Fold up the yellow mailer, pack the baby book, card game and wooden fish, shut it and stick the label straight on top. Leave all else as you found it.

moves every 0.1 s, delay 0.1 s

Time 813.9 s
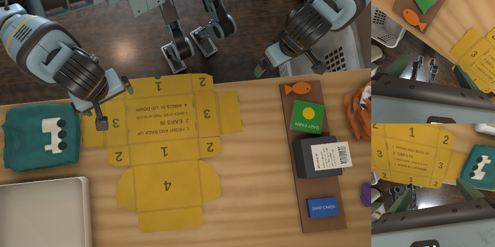C582 R450683292500600500413500450110e395652339 L563695321500600501413500451110e613651379

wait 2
R500501500 L500501500
Re499498500 Le500498500
Re498495500 Le501495500
Re498494500 Le501494501
Re498495499 Le501494501
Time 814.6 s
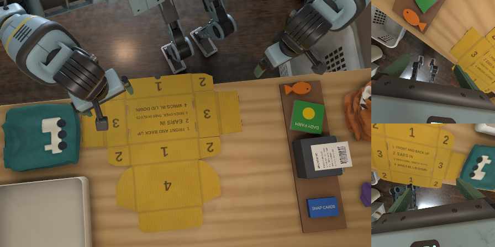C582 R450682292500600500413500450110e394651340 L563695322500600501413500451110e613649379

Re497495499 Le501493500
Re497493500 Le500491501
R500501500e497492500 Le500491501
Re497492499 L500502500e501491500
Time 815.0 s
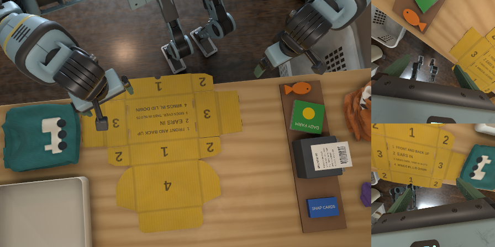C582 R450683292500600500413500450110e393648339 L563695322500600501413500451110e614645379

Re497491499 Le500489500
Re497491499 Le500490500
Re497490500 Le500489500
Re497489500 Le500488501
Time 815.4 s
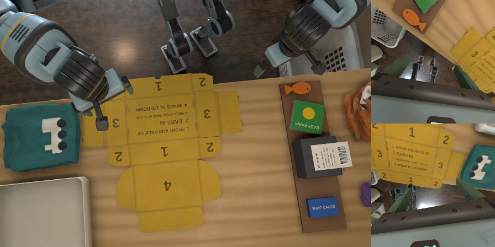C582 R450683292500600500413500450110e392645339 L563695322500600501413500451110e614642379

R500501500e498489500 Le499488501
Re498489500 L500500499e499490500
Re498488500 Le499490500
Re498485500 Le498487501
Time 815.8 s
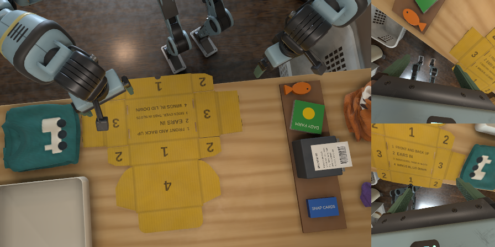C582 R450683292500600500413500450110e391639339 L563695321500600501413500451110e613636379

Re499485501 Le498488501
Re499485501 Le498490501
Re500485500 L501500500e498491501
Re500485501 Le498491501
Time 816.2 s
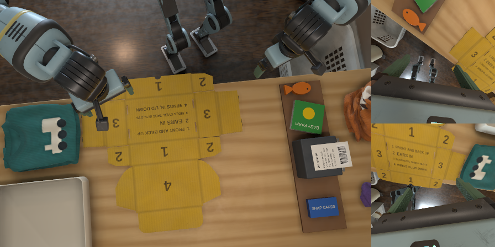C582 R450683292500600500413500450110e390632340 L563695322500600501413500451110e612631380

R500500500e500488500 L500500500e498493501
Re500489500 Le499494501
R500497499 L500497499
Re500495500 Le499498500
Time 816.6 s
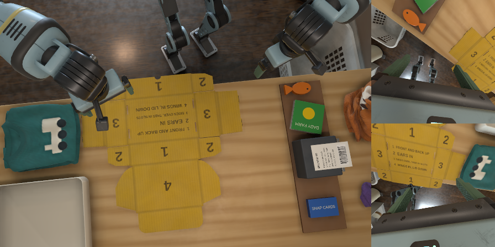C582 R450683291500600500413500450110e390628340 L563694321499600500413500451110e611628380

hold
hold
L500501501
hold
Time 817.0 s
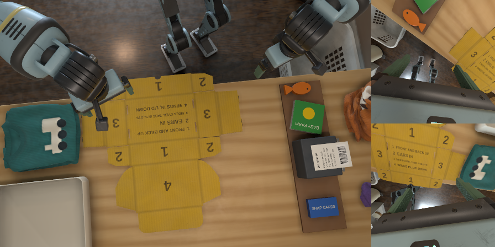C582 R450683291500600501413500450110e390626340 L563695321499600501413500451110e611628380

hold
hold
B502498496
B505493489
B509486479
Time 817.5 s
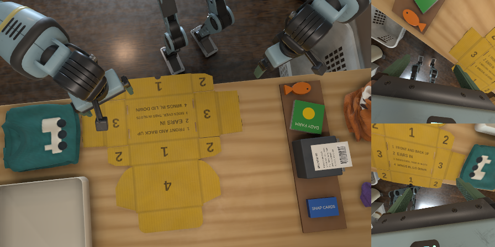C582 R449682292500600500413500451110e388626340 L562695321499600501412500452110e610628377

B513479470
B517474462
R499501499 B520470456
B522467451
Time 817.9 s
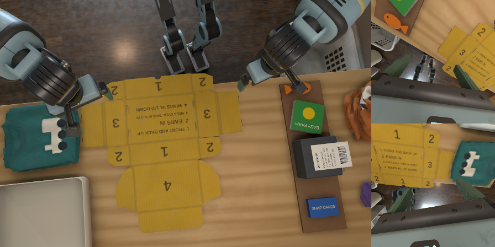C582 R430683288500600500408500460110e373626343 L545695306499600501408500461110e597628355

B522465449
B522464447
B522464448
B522466450
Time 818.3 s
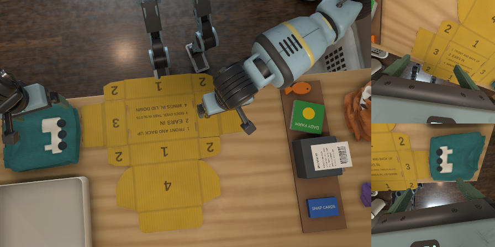C582 R399683285500600500403500474110e351627349 L516695285500600501403500475110e575628326

B520468453
B518473459
B515478467
B511483475
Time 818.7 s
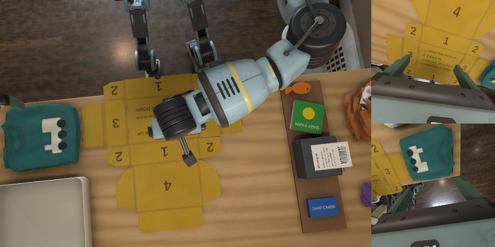C582 R373683287501600500401501488110e335627356 L488695271500600501401500489110e554628305

B507489483
hold
hold
hold
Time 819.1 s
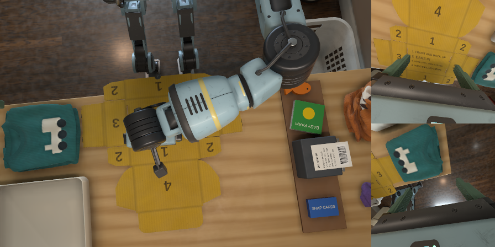C582 R365683288501600500400501492110e331627358 L479695268500600501400500493110e549628301

hold
hold
hold
hold
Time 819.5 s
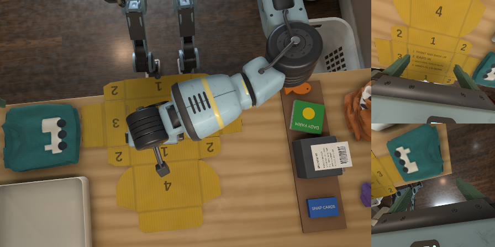C582 R365683288500600500400500492110e332626358 L480695268500600501400500493110e549628301

hold
hold
R501501500500501499500
R504502500500502497500
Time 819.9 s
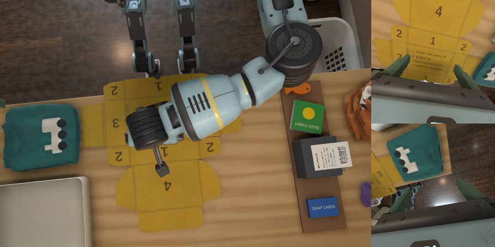C582 R365683288500600500400500492110e332627358 L480695268500600501400500493110e549628301

R508502499499504495500
R512503499499506493500e500502500
R516504499500508491500e499502502
R519503499500510489500e499504502
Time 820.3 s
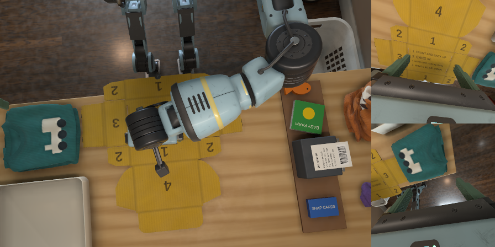C582 R369684288509600499400508499110e331628358 L480695268500600501400500493110e549628301

R523504498500512487500e498508503
R526502497500514485500e498510503
R529501497501516483500e498513503
R533499496503518480500e498513503
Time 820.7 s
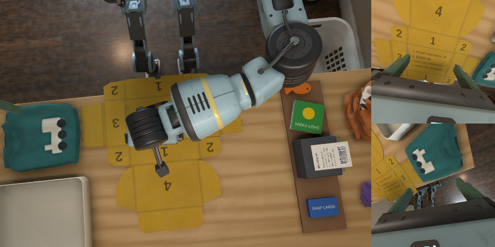C582 R378685288525597497404525515110e331631359 L480695268500600501400500493110e549628301

R536496495505519478500
R538493494507520477500
R539489492509521475500e499517500
R540486491511522473500e500515500
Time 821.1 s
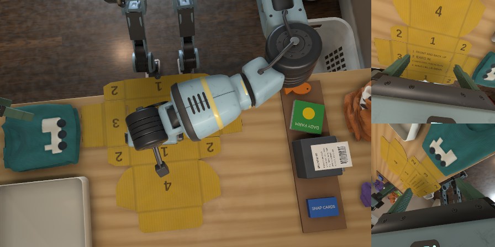C582 R395683285556582492429553547110e330639359 L480695268500600501400500493110e549628301

R540482490514523471500e501517498
R539478488518523470500
R538473486521522469500e502518493
R536470485524522467500e502506493
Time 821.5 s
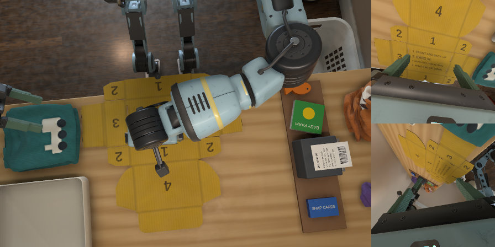C582 R412674281582555484476558578110e331649357 L480695268500600501400500493110e549628301

R534467483530523465500e503508491
R531470482533520464500e505518488
R526469480534517465500e506518487
R523472479538515465500e507517485
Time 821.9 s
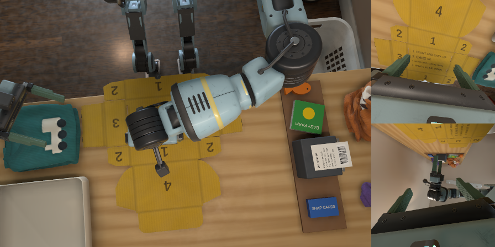C582 R426661274594519473524517595110e333655352 L480695268500600501400500493110e549628301

R521475478541513465500e508515483
R520480478542510466500e509515482
R520484478544508467500e510514480
R520490478546506468500e511512479
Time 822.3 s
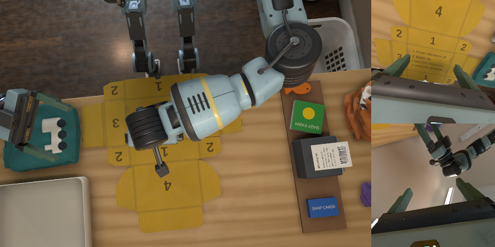C582 R435651264591492459530446578110e336661344 L480695268500600501400500493110e549628301

R521497478548505469500e512510478
R521503479549505470500
R520511480549505473500
R518516480550507475500
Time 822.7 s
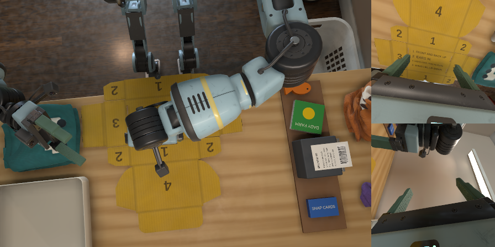C582 R444651255582488444497402517110e342664335 L480695268500600501400500493110e549628301

R513520480551510477500
R507525482549512480500e510495481
R501528485546514484500e508491483
R496529488544516488500e507490485
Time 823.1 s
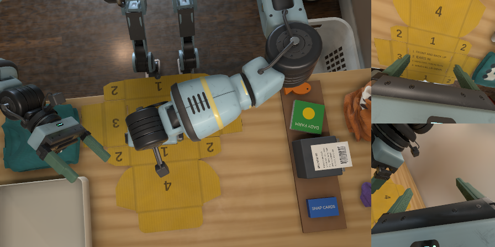C582 R449660247572510431464421451110e346662326 L480695268500600501400500493110e549628301

R495531495542517490500e507489486
R495533503540517492500e507489487
R498534511539517493500e508490487
R500534518539517495500e510489485
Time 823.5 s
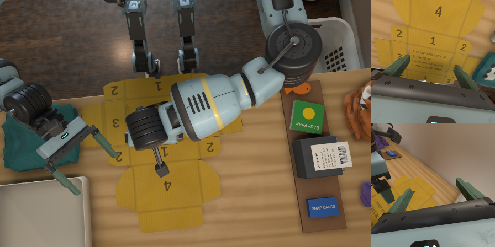C582 R447674246558545432439468427110e350658320 L480695268500600501400500493110e549628301

R501534525537517498500e510488485
R501532530535517501500e511489485
R499527532531516503500e511489486
R497524533528515505500e509489488
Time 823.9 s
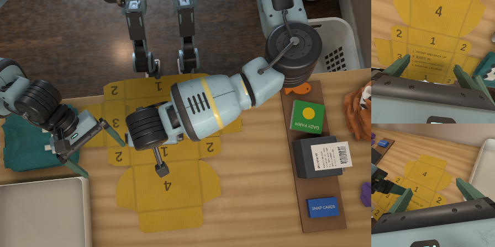C582 R448688257544576452421507439110e354653314 L480695268500600501400500493110e549628301

R495521533525514506500e510490489
R494516531522514508500e510488489
R492514530519513509500e510489490
R491510527516512509500e508490492
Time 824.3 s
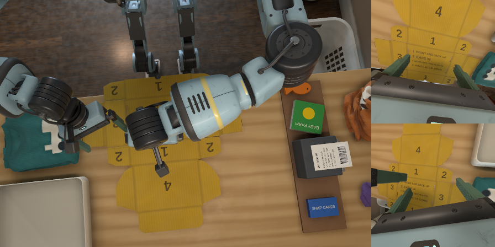C582 R446696270529591472410516459110e357649311 L480695268500600501400500493110e549628301

R490508525514511509500e509491492
R490505521512510509500e507491493
R490503518510509509500e506493494
R491502516508507508500e507494495
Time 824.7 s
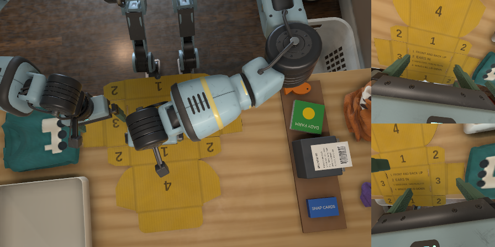C582 R441699281511599490402509480110e361645307 L480695268500600501400500493110e549628301

R492502513507506507500e503495497
R494500510505505505500e502495498
R496500507503503504500
R497500504502501502500
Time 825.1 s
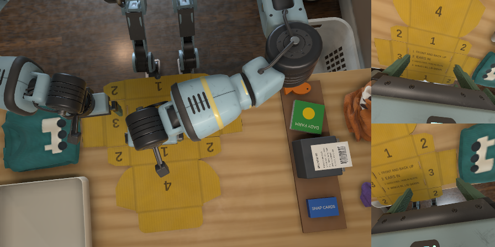C582 R438700287502600499401501489110e362643306 L480695268500600501400500493110e549628301

hold
hold
hold
R514513496509509499495 L496509514500512500493
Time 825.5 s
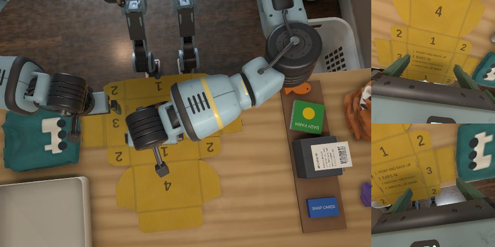C582 R437700287500600500401500489110e362643306 L480695268500600501400500493110e549628301

R528527493517517497490 L491518529500524500486
R534533491521519496500 L490522535500529500500
R533532491521520495495 L490520534500530500492
R533532492520520495500 L489520535500530500500
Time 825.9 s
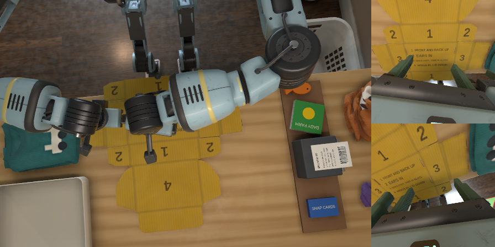C582 R448711284507597524401504513093e374653299 L477702279500600500403500526087e550632300

R534531490520520496495 L485520538500530500494
R534532491521521496500e533527493 L489521536500530500500
R533529483524524500500 L478519551499536500493
R493494500501498504500 L500494495497497498500
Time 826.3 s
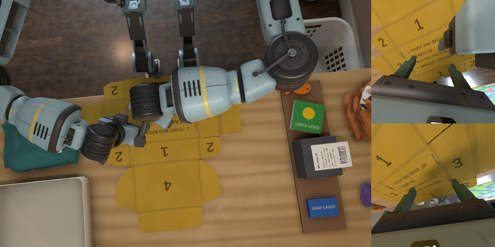C582 R460722283527590533406517530089e377661300 L476710288496600508414492551075e551638300

L506497486494496496507
hold
L502501498
hold
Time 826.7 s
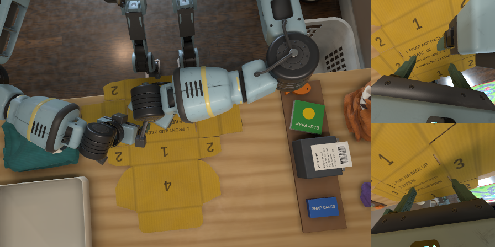C582 R459721284524590537405514528089e378661299 L477709286498600504413496549081e552636300

L506500510500500499495
L517501528
L519504536499504499497
R500500501 L510506530499510499500
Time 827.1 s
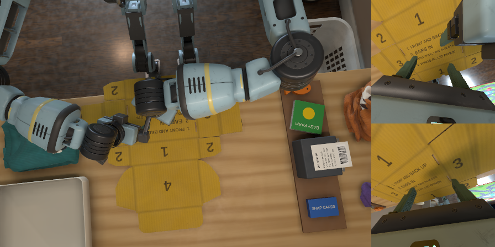C582 R459721284523590537405512529089e378661299 L480709291499600504413497549076e555636301

L498509522500515499500
L490510517500518499500
R501502499502501501500 L488511516499518499496
R505504497505504501500 L487511516499518500500
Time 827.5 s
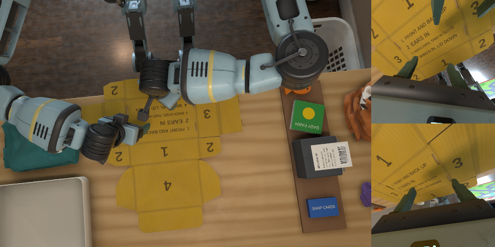C582 R459721285522590538405511529089e379661299 L480713303500600502427499568069e554637300

R508507495507507502500 L486512516500519500497
R508507494508507502500 L486512515500519500500
R508507494507507502500 L486512515500518500500e480503498
R508507495507507501500 L486511516499518499500e479503498
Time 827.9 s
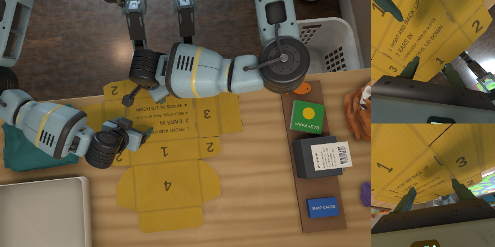C582 R461723283523587544407506537089e383663298 L475718309501600501446499584066e548640300

R508508496508507501500 L486511516499518499496e478505499
R507508495508507502500 L486512516500518500500
R506505495505506502500 L486511515499518500497
R503503498502503501500 L486512516499518500500
